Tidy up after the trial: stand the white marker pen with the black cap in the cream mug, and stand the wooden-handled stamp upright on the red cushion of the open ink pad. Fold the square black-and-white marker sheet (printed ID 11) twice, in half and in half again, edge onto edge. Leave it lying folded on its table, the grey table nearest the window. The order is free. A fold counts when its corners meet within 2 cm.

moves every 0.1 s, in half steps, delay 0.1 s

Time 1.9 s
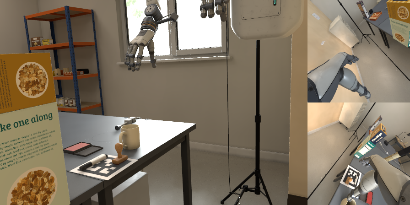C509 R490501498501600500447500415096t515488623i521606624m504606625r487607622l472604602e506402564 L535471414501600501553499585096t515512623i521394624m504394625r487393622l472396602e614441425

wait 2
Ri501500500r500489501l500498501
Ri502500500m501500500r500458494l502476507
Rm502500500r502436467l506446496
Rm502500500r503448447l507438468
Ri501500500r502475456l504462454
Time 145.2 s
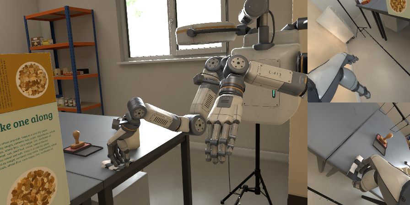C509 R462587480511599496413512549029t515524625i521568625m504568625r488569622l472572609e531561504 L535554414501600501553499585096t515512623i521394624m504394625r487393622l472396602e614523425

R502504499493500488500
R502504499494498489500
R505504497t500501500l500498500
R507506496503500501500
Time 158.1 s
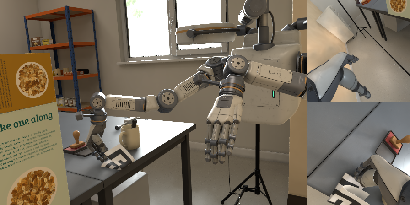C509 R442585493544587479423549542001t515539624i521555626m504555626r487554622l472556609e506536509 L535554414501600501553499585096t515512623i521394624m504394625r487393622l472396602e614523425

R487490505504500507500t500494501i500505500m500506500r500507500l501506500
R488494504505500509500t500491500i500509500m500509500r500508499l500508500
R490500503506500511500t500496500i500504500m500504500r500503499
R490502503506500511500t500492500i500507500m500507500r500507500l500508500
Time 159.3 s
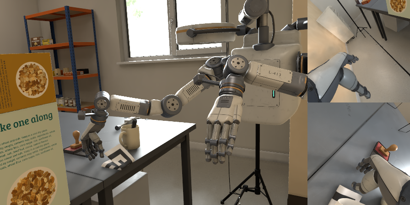C509 R435584496522597490414524546044t514518625i521576626m503577626r487577621l472579609e510543507 L535554414501600501553499585096t515512623i521394624m504394625r487393622l472396602e614523425

R495498503507500510500i500504500r500504500
R495498503507500510500t501494500i500506500m500505500r500506500l501505500
R495498503506500511500l500504500
R495498503507500512500t500494500i500505500m500505500r500505500l501503500
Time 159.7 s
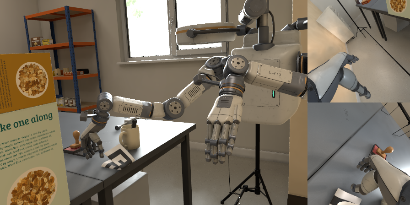C509 R433584497514599495413515547056t515512625i521583626m504582626r487583622l473585609e512546507 L535554414501600501553499585096t515512623i521394624m504394625r487393622l472396602e614523425

R495496503506500511500t500495500i500504500m500505500r500504500l500504500
R497498504504500507500t500494500i500505500m500506500r500505500l500505499
R497500504t500495500i500505500m500505500r500505500l500503499
Rt500495500i500505500m500505500r500505500l500504498
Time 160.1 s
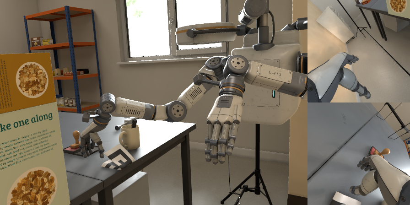C509 R433583497509600498412509547068t515505625i521588626m504589626r487589622l473589609e514548507 L535554414501600501553499585096t515512623i521394624m504394625r487393622l472396602e614523425

R497500499501500502500t500494500i500506500m500506500r500506500l499507498
Rt500495500i500505500r500505500l499507498
R502502499t500494500i500506500m500506500r500506500l499507497
Rl500504498
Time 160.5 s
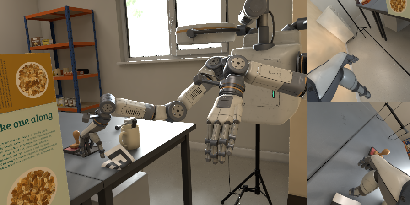C509 R432583497508600499412508547081t515499625i521595626m504595626r487596622l472595607e514548507 L535554414501600501553499585096t515512623i521394624m504394625r487393622l472396602e614523425

R504500498501500502500t500494500i500505500m500506500r500506500l500506497
hold
Rt500495499i500505499m500506499r500506500l499507497
R502502499
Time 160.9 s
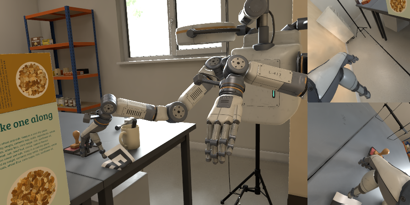C509 R433583497507600499412507547093t515492624i522601626m504601626r487602622l473599605e514548507 L535554414501600501553499585096t515512623i521394624m504394625r487393622l472396602e614523425

R501502497501500502500t500495499i500505499m500505500r500505500l499506497
R501500497
Rm500502500
hold
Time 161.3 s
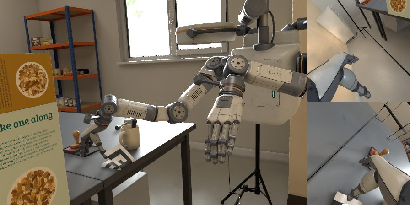C509 R433584497506600500412506547096t515488623i522604625m504606625r487607622l471604602e515549507 L535554414501600501553499585096t515512623i521394624m504394625r487393622l472396602e614523425

hold
R507506496503500505500
R514512493506500511500
R515512490507500512500
R511508492506500511500
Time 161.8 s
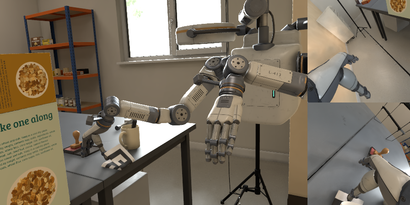C509 R435585496501600502412500547096t515488623i521604625m504606625r487607622l471604602e519553506 L535554414501600501553499585096t515512623i521394624m504394625r487393622l472396602e614523425

R508504494
hold
hold
hold
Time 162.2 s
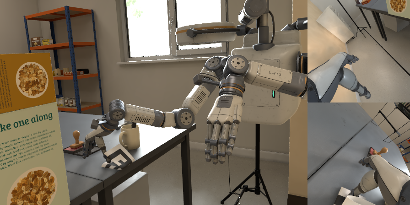C509 R436586495498600504412496547096t515488623i521604625m504606625r487607622l471604602e521555506 L535554414501600501553499585096t515512623i521394624m504394625r487393622l472396602e614523425

hold
R501502502
R498506501
R500510500
R500510500
R500510500
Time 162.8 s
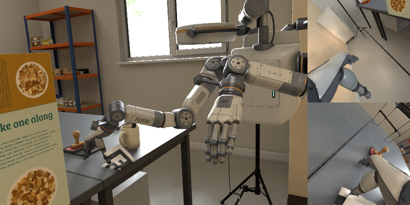C509 R436588495498600504412496547096t515488623i521604625m504606625r487607622l471604602e521555507 L535554414501600501553499585096t515512623i521394624m504394625r487393622l472396602e614523425

R500508500
R500500500
hold
Rt501501500
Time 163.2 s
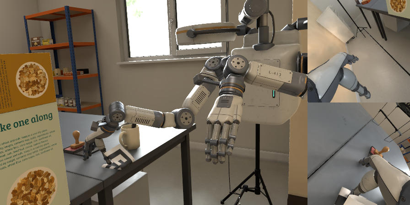C509 R436588495498600504412497547096t515487623i521604625m504606625r487607622l471604602e521555507 L535554414501600501553499585096t515512623i521394624m504394625r487393622l472396602e614523425

hold
hold
hold
R502500499502500504500
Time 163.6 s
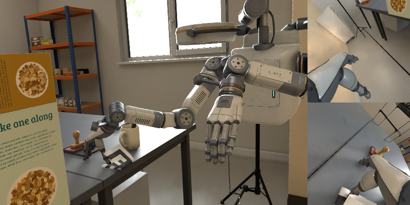C509 R436588495498600504412496547096t515488623i521604625m504606625r487607622l471604602e521555507 L535554414501600501553499585096t515512623i521394624m504394625r487393622l472396602e614523425

R501500497505500504500t500502501i499500500m500498500r500497500l501498501
R503502496t500503501
R505502497501500502500t500505502i500497501m500495500r500495500l500497502
R505504497t500508503i500498501m500499501r500495500l500496502
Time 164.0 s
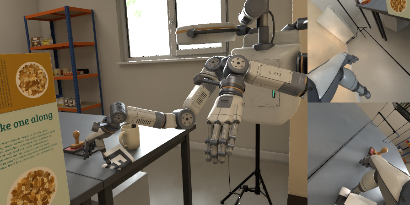C509 R436587494495600506412493547096t515489623i521603625m504604625r487603622l472602603e522556506 L535554414501600501553499585096t515512623i521394624m504394625r487393622l472396602e614523425

R505504497t500506501i500497500m500496500l500499501
R505504497i500498500m500496500l500498501
R506504499501500502500t501505500r500496500
R506504499502502504500t501504500i500502499m500495500
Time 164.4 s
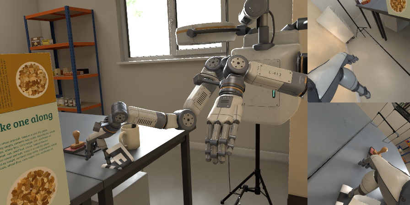C509 R437587494495600505412493547088t514494624i521596627m504599625r487599622l472600605e523557506 L535554414501600501553499585096t515512623i521394624m504394625r487393622l472396602e614523425

R505504497t501506500i500497498m500495500r500495500l500499501
R505504497503500501500m500495500
R507504496t501507501i500505499m500499500l500496502
R507504496501500502500i500503499m500496500r500496500
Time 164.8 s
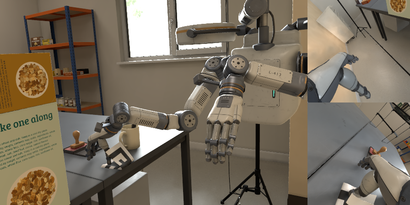C509 R439587493494600507412492547081t515498624i521595626m504594625r487594622l472597606e524557506 L535554414501600501553499585096t515512623i521394624m504394625r487393622l472396602e614523425

R505504497i500498500m500499500r500495500l500494503e505508509
R505504497501500502500t501508501i500493500m500498500
R506506499t501504500i500495499m500495500r500495500
R507506496502500504500i500492499r500496500l501496501
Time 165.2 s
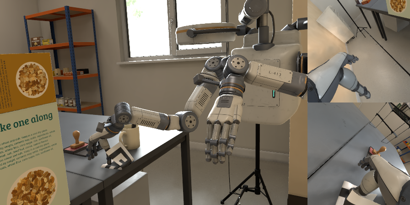C509 R440587492493600506412491547073t514503625i521591626m504591625r487589622l472591608e524558507 L535554414501600501553499585096t515512623i521394624m504394625r487393622l472396602e614523425

R507506496t501503500i500491500m500495500r500495500l500494501e503508510
R507506496504500503500t501504500i500495500m500495500r500496500
R508506498505500504500t501504500i500495500m500495500r500495500l500495500
R509506495504500507500t501504500i500496500m500495500r500496500l500497500
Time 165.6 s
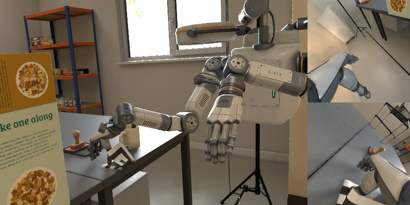C509 R441586492490599508413488547061t515507624i521583625m504584625r487583622l472585610e525560508 L535554414501600501553499585096t515512623i521394624m504394625r487393622l472396602e614523425

R507504496505500509500t500505500i500495500m500495500r500495500l500496500e508514511
R507504496506500508500t501505500i500495500m500495500r500496500l500496500e505514518
R508506498506500508500t501505500i500495500m500495500r500495500l500496500e506512515
R508506498505500509500t501505500i501496500m500495500r500496500l500496500e510510511
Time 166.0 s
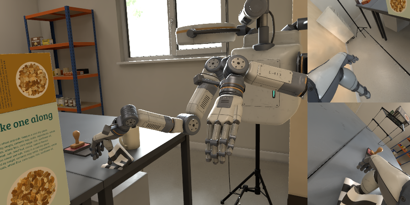C509 R442586491484598511413481546050t514512624i520577625m504578625r487578622l472579609e527562510 L535554414501600501553499585096t515512623i521394624m504394625r487393622l472396602e614523425

R508506498505500509500t501505500i501495500m500495500r500495500l500496500e511510508
R507506496506500508500t500505500i500496500m500495500r500496500l500496500e507510510
R507508496506500508500t500510500i500495500m500495500r500495500l500496500e506510511
R507508496505500509500t500504500i500496500m500495500r500496500l500496500e507508510
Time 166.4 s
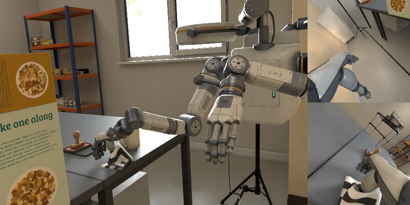C509 R444586490478597515415474545037t514519624i521572625m504572625r487572622l472575609e528564512 L535554414501600501553499585096t515512623i521394624m504394625r487393622l472396602e614523425

R508508498504500507500t501504500i500495500m500495500r500495500l500496500e508508507
R508506498504500507500t501503501i500496500m500496500r500496500l500495500
R507506496505500509500t500502501i500495500m500495500r500495500l500495500
R507506496506500508500t500502501i500496500m500496500r500496500l500495500
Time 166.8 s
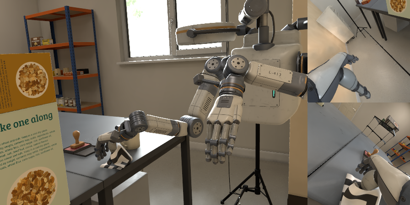C509 R445586490473595517417468545025t515526624i521566626m504566625r487567622l472569609e530565513 L535554414501600501553499585096t515512623i521394624m504394625r487393622l472396602e614523425

R505508497505500506500t500504500i500494500m500495500r500495500l500494500e501506511
R505508497503502505500t500504500i500496500m500496500
R506508499503502505500t501504500i500495500m500495500r500495500l500495500
R506508499503500501500t501503500m500496500
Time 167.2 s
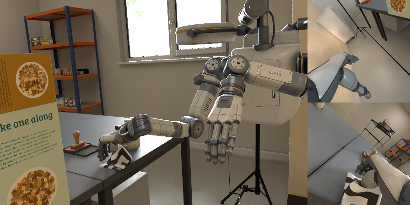C509 R446586489468593520418463544013t515532624i521560626m504561626r487561622l472563609e531566514 L535554414501600501553499585096t515512623i521394624m504394625r487393622l472396602e614523425

R506508499t500503501i500494500m500495500r500495500l501494500
R504508498499500498500t500503501i500494500m500495500r500495500l501494500
R504508498t500503501i500494500m500494500r500495500l500494500
Rt500504500i500494499m500494499r500494500l500494500
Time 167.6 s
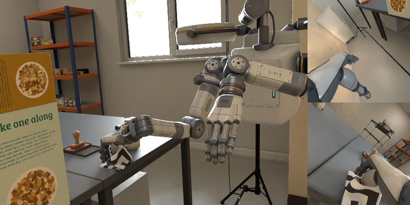C509 R447587488469593519418463544001t515538624i521554626m504555626r487555622l473556610e531567514 L535554414501600501553499585096t515512623i521394624m504394625r487393622l472396602e614523425

Rt500504500i500494499m500494500r500494500l500494500
R501506502t500504500i500494499m500495500r500494500l500495500
Rt500505500m500496500r500495500
Rt500506500
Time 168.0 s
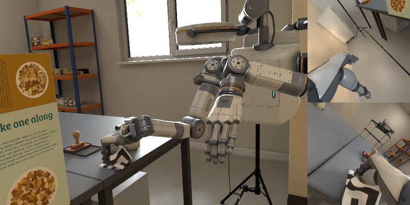C509 R447587488469593519418463544000t515541625i522550626m504549626r487548622l472550610e532567514 L535554414501600501553499585096t515512623i521394624m504394625r487393622l472396602e614523425

hold
Rt501505498i499495498m500498499
Rt501510496i499493497m500496498
Rt501515495i498491497m500495498
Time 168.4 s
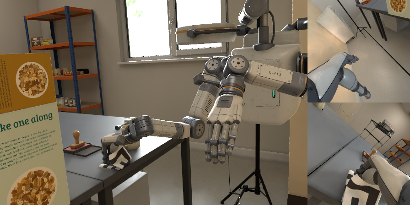C509 R447587488469593519418463544000t514541625i522549625m504548626r487547622l472549610e532567514 L535554414501600501553499585096t515512623i521394624m504394625r487393622l472396602e614523425

Rt502516495i499492497m501495498
Ri499492497
hold
hold
hold
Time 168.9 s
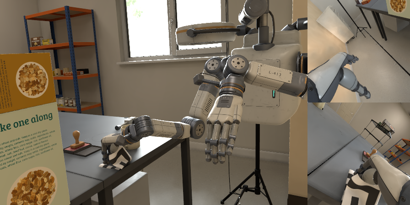C509 R447587488469593519418463544000t514543625i522550626m504548626r487547622l472549610e532567514 L535554414501600501553499585096t515512623i521394624m504394625r487393622l472396602e614523425

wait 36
R496504505496500493500
R490504507492500484500
R483504511488502477500
R480504513486500473500
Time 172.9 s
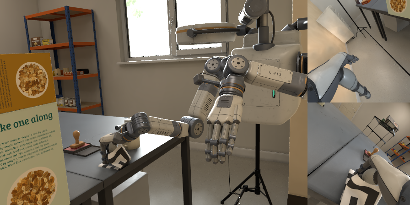C509 R446587489479597514415474546000t514543625i522550626m504548626r487547622l472549610e529565513 L535554414501600501553499585096t515512623i521394624m504394625r487393622l472396602e614523425

R478504514485500472500
R479506516485500472500
R479506516485500472500
R477506517485500472500
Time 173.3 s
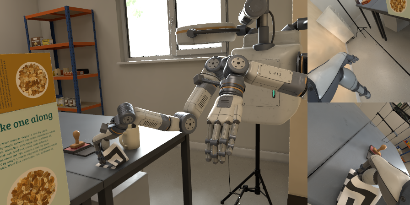C509 R442587492499600503412498547000t514543625i522550626m504548626r487547622l472549610e521558511 L535554414501600501553499585096t515512623i521394624m504394625r487393622l472396602e614523425

R478504514484500470500
R480504513484500470500
R483504511485500472500
R489504508486500473500
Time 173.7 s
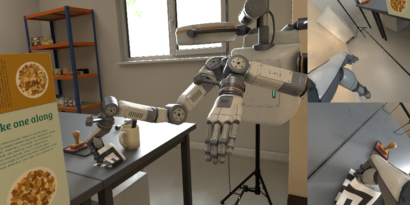C509 R438588494521597492414522546000t515543625i522549625m505547626r487547622l472549610e512548511 L535554414501600501553499585096t515512623i521394624m504394625r487393622l472396602e614523425

R485496510489500483500
R479486516495500494500
R472478519503500505500
R470474520509500513500
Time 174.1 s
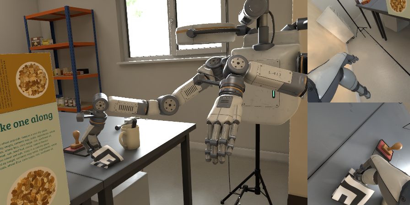C509 R434585497527595488416530545000t515543625i522549625m505547626r487547622l472549610e506540512 L535554414501600501553499585096t515512623i521394624m504394625r487393622l472396602e614523425

R476464515510500519500
R482452509512500523500
R492456506510500519500
R498470501507500512500
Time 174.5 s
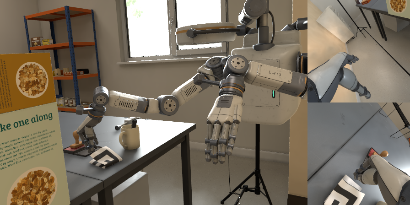C509 R430576499513599496413513547000t515543625i522549625m505547626r487547622l472549610e507542512 L535554414501600501553499585096t515512623i521394624m504394625r487393622l472396602e614523425

R500484500t500500499i499501500m499504499r500504500l500503500
R500496500501500502500
Rm500503500
Rt501503499i499500500
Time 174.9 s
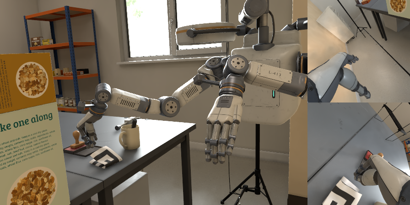C509 R430574500510599498412510547000t514540625i521549625m504551625r487551622l472552610e508543512 L535554414501600501553499585096t515512623i521394624m504394625r487393622l472396602e614523425

Rt502505499i499500500
Rm500499500
Rt501504499i501500500
hold
hold
Rt501503499
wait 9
Ri499499499
hold
hold
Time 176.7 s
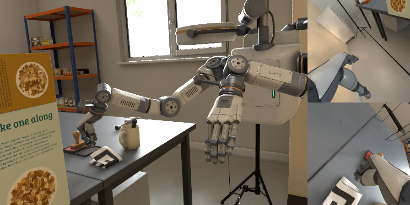C509 R430574500510599497412510547000t513540625i521549625m504550626r487551622l472552610e508543512 L535554414501600501553499585096t515512623i521394624m504394625r487393622l472396602e614523425

Ri500501500
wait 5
Ri501502501
Rt501503499
R502498499500502500500i501503501l500501500
R508494498501504502500t501500499i500505501m500503500r500503500l500503500
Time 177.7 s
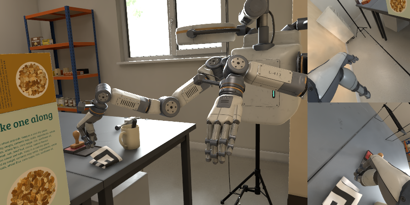C509 R430574500510599497413510548000t514541625i522551626m504550626r487551622l472552610e508543512 L535554414501600501553499585096t515512623i521394624m504394625r487393622l472396602e614523425

R515492499501506502500t501495499i500507500m500507500r500506500l501505500
R516492501501506502500t501491500i501509500m500510500r500511500l500509500
R515492503501506502500t500493500i500509500m500507500r500507500l500505499
R515492503503508501500t500492500i499508499m500508500r500508500l500508500
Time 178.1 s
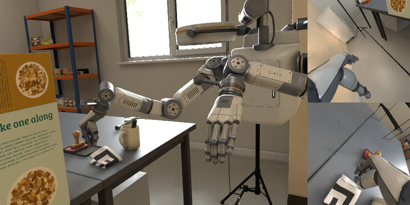C509 R433572500508600498415508551010t515534624i522559626m504559625r487560622l472560609e510546512 L535554414501600501553499585096t515512623i521394624m504394625r487393622l472396602e614523425

R515492503503508501500t500494500i499506499m500507500r500506500l500508500
R514496502501506502500t501494500i499505499m500506500r500506500l500508500
R514500502501506502500t500494500i500506500m500506500r500507500l500508500
R514500502501506502500t500495500l500505500
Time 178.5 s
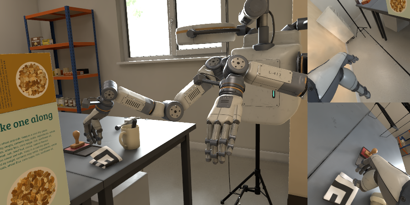C509 R436571500507600498417506556024t515527624i521567625m504566625r487567622l472569609e511548511 L535554414501600501553499585096t515512623i521394624m504394625r487393622l472396602e614523425

R515500503502508504500t500494500i500506500m500506500r500506500l500506500
R515502503504508503500
R513502500504506503500t500494500i500506500m500506500r500505500l500505500
R512502496
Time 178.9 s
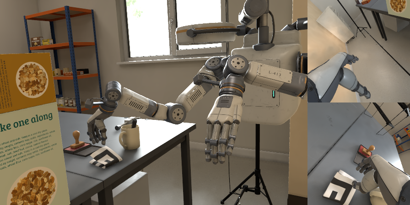C509 R439571501504600500420503560036t515521624i521573625m504573625r487573622l472575609e514551511 L535554414501600501553499585096t515512623i521394624m504394625r487393622l472396602e614523425

R509502495502500504500t500494500i500505500m500505500r500505500l500505500
R508502494502500504500
R508502494504500503500t500494500i500505500m500505500r500506500l500506500
R508502494i500504500m500504500
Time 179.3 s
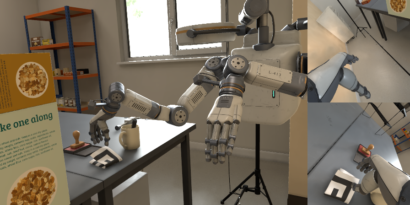C509 R441572500502600502421500561047t515516624i521578625m504578625r487579622l472581609e515552511 L535554414501600501553499585096t515512623i521394624m504394625r487393622l472396602e614523425

R508502494502500504500t500494500i500506500m500506500r500506500l501504500
R509502495502500504500i500504500l500503500
R509502495504500503500t501494500i500505500m500506500r500505500l500505500
R508504494504500503500m500504500
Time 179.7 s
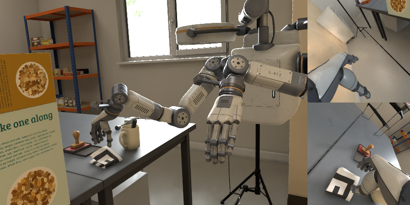C509 R443572499500600504421497561059t515509624i521584625m504584625r487585622l472587609e517554510 L535554414501600501553499585096t515512623i521394624m504394625r487393622l472396602e614523425

R508508494502500504500t500495500i500506500m500505500r500505500l501503500
R506508495502500504500i500504500l500503499
R506508495502500504500t500495500i500506500m500505500r500506500l500505498
R508510494505500504500
